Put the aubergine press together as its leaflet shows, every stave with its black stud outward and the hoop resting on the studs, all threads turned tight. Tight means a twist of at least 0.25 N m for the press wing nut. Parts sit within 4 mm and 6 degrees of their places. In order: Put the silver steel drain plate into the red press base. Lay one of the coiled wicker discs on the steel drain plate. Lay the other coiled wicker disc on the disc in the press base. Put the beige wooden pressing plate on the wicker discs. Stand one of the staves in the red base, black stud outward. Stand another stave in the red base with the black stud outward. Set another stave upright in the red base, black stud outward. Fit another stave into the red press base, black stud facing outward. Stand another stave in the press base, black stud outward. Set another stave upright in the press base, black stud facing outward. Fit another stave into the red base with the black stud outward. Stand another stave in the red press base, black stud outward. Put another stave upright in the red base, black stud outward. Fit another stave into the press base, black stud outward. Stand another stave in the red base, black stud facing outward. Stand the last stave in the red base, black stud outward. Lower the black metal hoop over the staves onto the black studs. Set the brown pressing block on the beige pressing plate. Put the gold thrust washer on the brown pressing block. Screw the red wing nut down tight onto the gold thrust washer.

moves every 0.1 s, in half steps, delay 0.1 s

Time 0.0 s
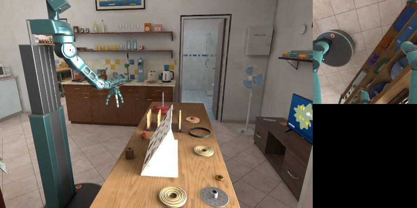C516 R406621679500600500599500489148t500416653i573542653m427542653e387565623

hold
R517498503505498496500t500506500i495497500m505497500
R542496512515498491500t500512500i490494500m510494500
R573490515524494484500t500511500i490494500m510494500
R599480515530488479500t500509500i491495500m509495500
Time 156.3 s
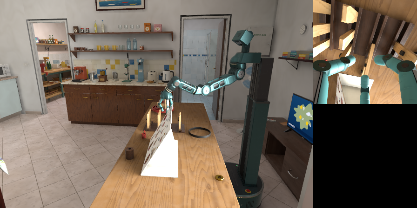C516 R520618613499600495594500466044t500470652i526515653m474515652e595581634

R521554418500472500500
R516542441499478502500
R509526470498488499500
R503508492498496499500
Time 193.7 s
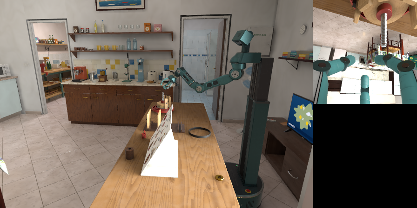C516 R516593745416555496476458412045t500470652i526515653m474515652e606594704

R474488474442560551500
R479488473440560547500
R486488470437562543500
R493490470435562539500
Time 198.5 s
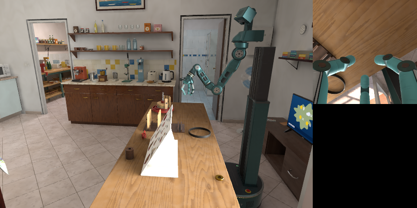C516 R572599685500600500597500523045t500470652i526515653m474515652e635587676

hold
hold
hold
hold
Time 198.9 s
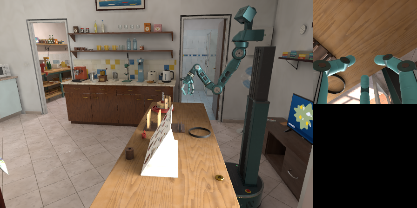C516 R572599685500600500597500523045t500470652i526515653m474515652e635587676

B498500497
B494500488
B489500476
B483501464
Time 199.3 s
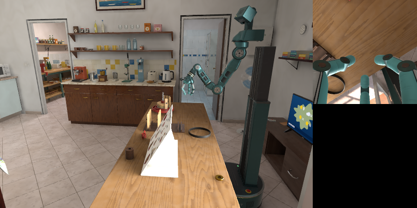C516 R574599687500600500598500521045t500470652i526515653m474515652e636587676

R506498502 B477501454
B473501445
R504498500 B469502437
R502498501500502500500 B466502429
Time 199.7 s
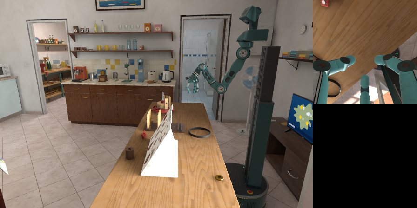C516 R592599704500600500600500504045t500470652i526515653m474515652e651587683

B463503425
B462503423
B461503422
B461503422
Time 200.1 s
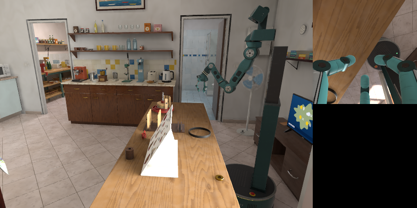C516 R620599722500600500598500480045t500470652i526515653m474515652e673587687

B462503424
B464503427
B467502434
B470502441
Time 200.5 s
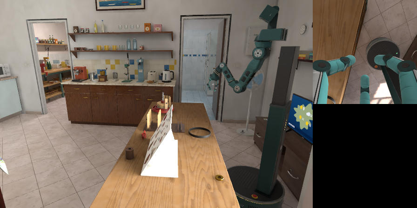C516 R647599731499600500592500461045t500470652i526515653m474515652e689587687

B475502449
B480501458
R496502500 B485501471
B490501481
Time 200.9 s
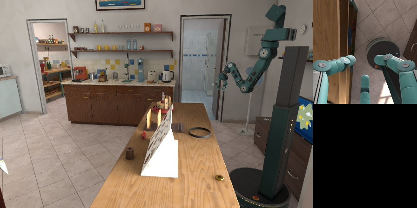C516 R668599734499600500585501448045t500470652i526515653m474515652e706587683

B496501491
R496500502500498500500 B503501493
R496500502 B511500487
B519500475
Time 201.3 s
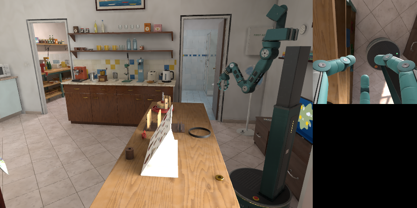C516 R669599735499600500584501447045t500470652i526515653m474515652e706587684

R500502504 B526500464
B533499455
B540498445
R500502504500502500500 B546498439
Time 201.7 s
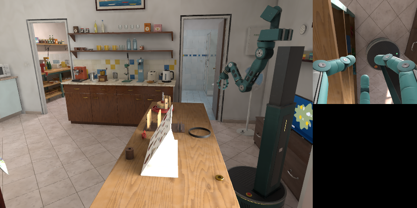C516 R674599754499600500578501437045t500470652i526515653m474515652e705587699

B551497434
R501502503 B555496427
B560495421
B563495420
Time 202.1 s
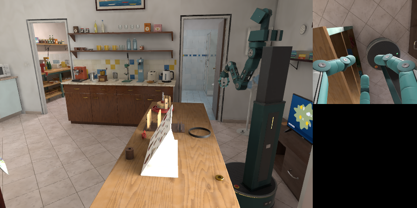C516 R688599784500600501563501422045t500470652i526515653m474515652e707587723

B565494418
R502500504 B566494416
R503500502 B567494417
B567494418
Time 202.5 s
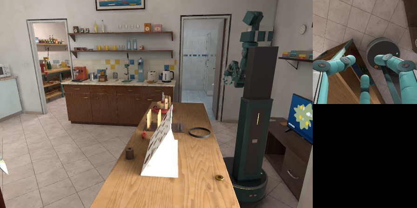C516 R712599816500600501541501409045t500470652i526515653m474515652e715587752

B565494420
B563494423
B560495428
B557495433
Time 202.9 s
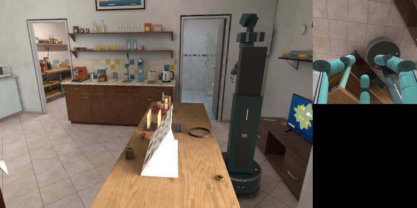C516 R742599840500600500519500402045t500470652i526515653m474515652e730587777

B551496439
R499498497 B546497446
B540497453
B534498460
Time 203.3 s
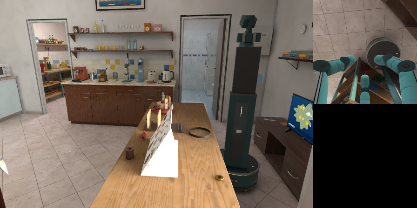C516 R767599853500600500502500400045t500470652i526515653m474515652e745587793

B526498469
R497498498 B519498478
B511499487
B505499496
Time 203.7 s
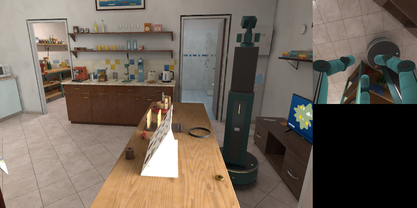C516 R779599858500600500494500400045t500470652i526515653m474515652e752587800

B503499503
B507499508
B512499515
B518499523
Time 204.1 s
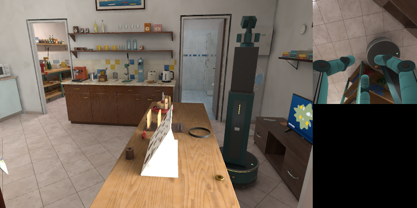C516 R777599860500600501496501400045t500470652i526515653m474515652e752587803

R502504508 B523499532
B528500541
R498500503500498500500 B533501551
B538501558
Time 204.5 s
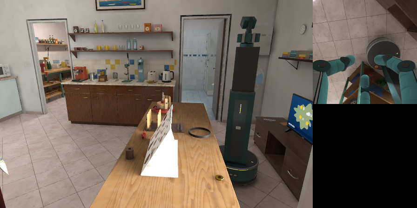C516 R774599873500600501503501400045t500470652i526515653m474515652e752587811

B541502562
R499502502 B545503567
B549504572
B554504574
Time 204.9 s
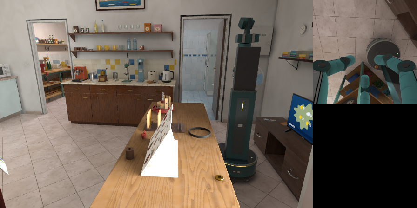C516 R760599896500600501520501402045t500470652i526515653m474515652e749587831

R498500503 B557505577
B560506580
B562506583
B564507583
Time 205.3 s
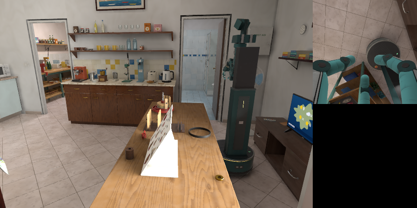C516 R735599924500600501541501409045t500470652i526515653m474515652e739587857

B566507584
B568507584
B569507583
B570507584
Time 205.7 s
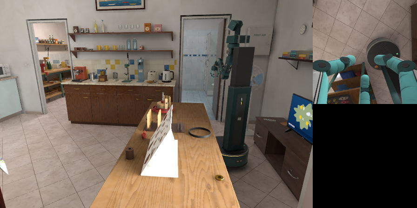C516 R700599948499600501562501422045t500470652i526515653m474515652e721587884

B570507584
R497500498 B570507584
B570507584
B569507582
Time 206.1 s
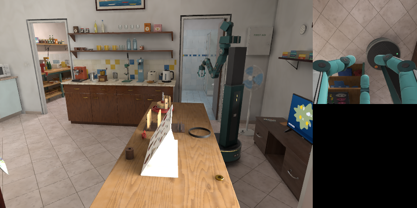C516 R654599965499600500582501443045t500470652i526515653m474515652e689587912

B568507581
B566507578
B564506575
B562506572
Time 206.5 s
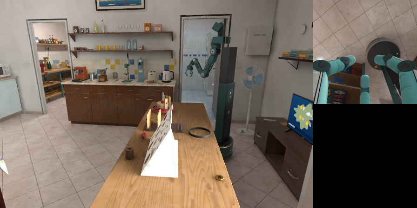C516 R611599969499600500594501465045t500470652i526515653m474515652e659587926

B560505569
B557505565
B553504560
B549504555
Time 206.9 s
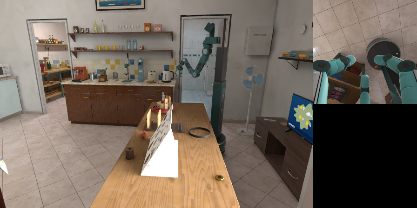C516 R575599963499600500599501487045t500470652i526515653m474515652e630587931

R503498499 B545503550
R503498499500500500500 B542503545
B538502539
B533502533
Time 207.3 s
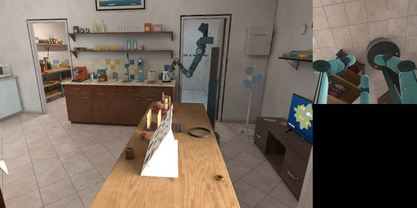C516 R552599954499600500600501501045t500470652i526515653m474515652e613587931

R503500499 B528501527
B524501522
R504498500 B519501516
B514500511
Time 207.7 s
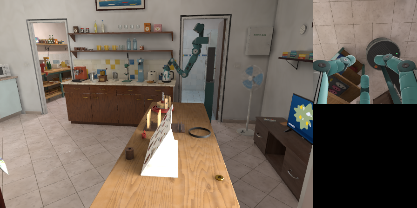C516 R535599946500600500599500512045t500470652i526515653m474515652e597587930

B509500506
B504500503
hold
hold
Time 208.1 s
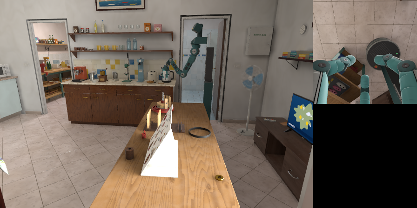C516 R532599946500600500599500512045t500470652i526515653m474515652e594587930

hold
R500500500
hold
hold
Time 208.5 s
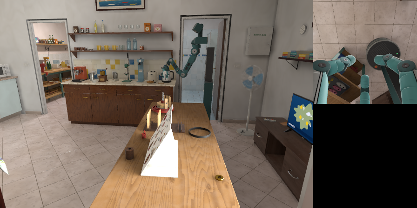C516 R533599946499600500599501513045t500470652i526515653m474515652e594587930

hold
hold
hold
B502500500
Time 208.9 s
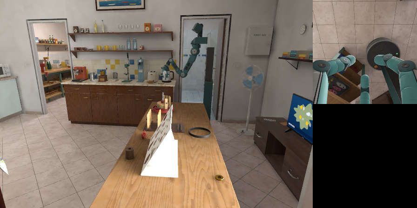C516 R533599946499600500599501513045t500470652i526515653m474515652e594587930

B505500501
B509500502
B513500503
B517500504
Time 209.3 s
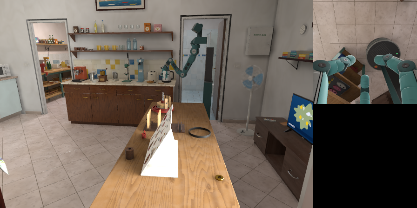C516 R530599945499600500599501514045t500470652i526515653m474515652e592587930

B521500505
B526500505
B530500506
B533500507
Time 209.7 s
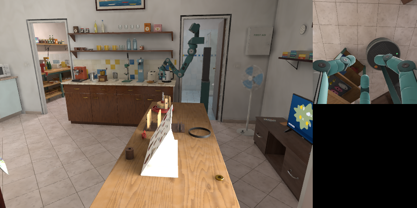C516 R520599944499600500599501517045t500470652i526515653m474515652e583587931

B536500509
B541500511
B544500513
B547500515
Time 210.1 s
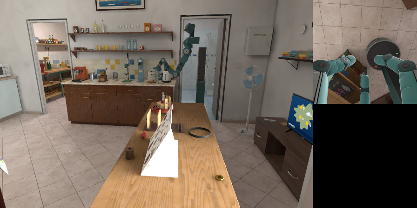C516 R500599943499600500598501521045t500470652i526515653m474515652e562587932

B550500516
B554500518
B557500520
B559500521
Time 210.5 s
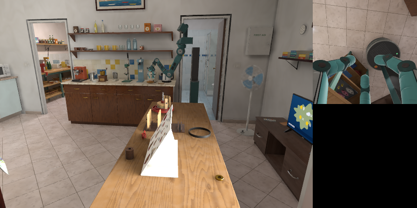C516 R480599941499600500597501525045t500470652i526515653m474515652e546587932

B562501523
B565501524
B567501524
B569501524
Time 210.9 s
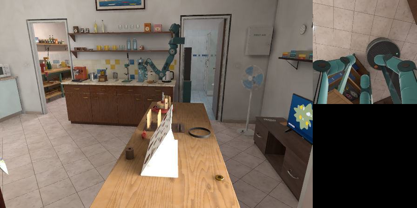C516 R452599935499600500595501531045t500470652i526515653m474515652e519587931

B570501526
B572502527
B573502527
R499500497 B575502526
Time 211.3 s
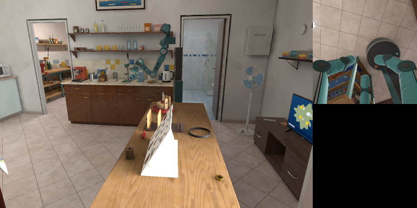C516 R417599926499600500592501540045t500470652i526515653m474515652e480587927

B576502526
B577502527
B577502527
B577502527
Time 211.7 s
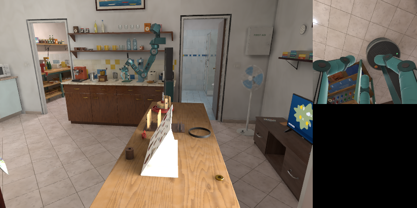C516 R384599914500600500588501547045t500470652i526515653m474515652e447587920

B578502528
B578502527
B577502527
B576502526
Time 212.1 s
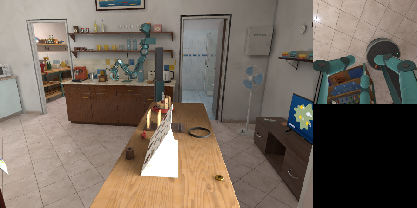C516 R356599901500600500585501553045t500470652i526515653m474515652e423587913

B575502526
B574502526
B573502526
B572502525
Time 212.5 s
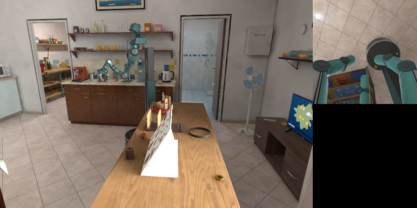C516 R323599882500600500580501560045t500470652i526515653m474515652e384587899

B571502524
B568502523
B566501522
B564501521
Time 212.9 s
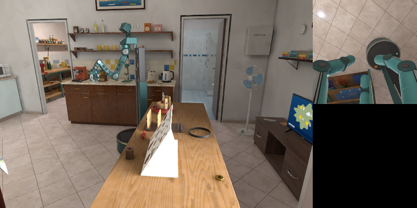C516 R297599865500600500575500566045t500470652i526515653m474515652e357587886

B561501522
B558502522
B556501520
B553501517
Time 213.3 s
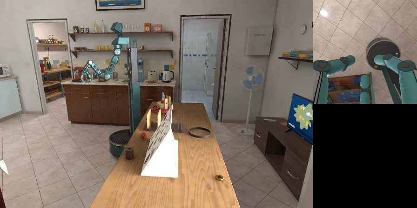C516 R278599850500600500571501570045t500470652i526515653m474515652e340587876

B550501517
B546501517
B543501514
B540501513
